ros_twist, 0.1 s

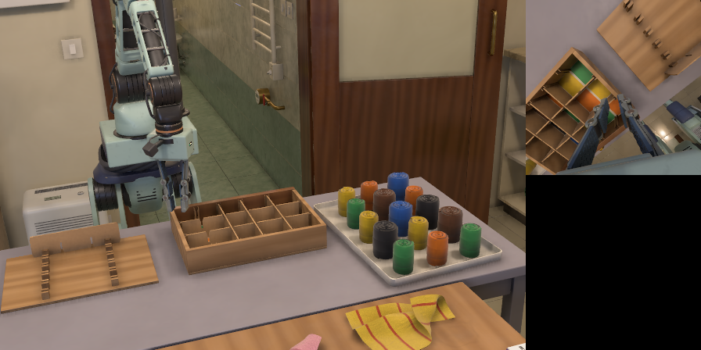R 496 25 120, 0 0 -100, -48 -88 0, 22. Base. Camera 1978 -191 801, -88 26 -39, 30 95 -5

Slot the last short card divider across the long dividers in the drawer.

twist: {linear: {x: -0.066, y: -0.226, z: -0.001}, angular: {x: -0.06, y: 0.04, z: -1.05}}
gripper: {position: 0.022}
cmd_vel: {linear: {x: 0.000, y: 0.000}, angular: {z: 0.00}}
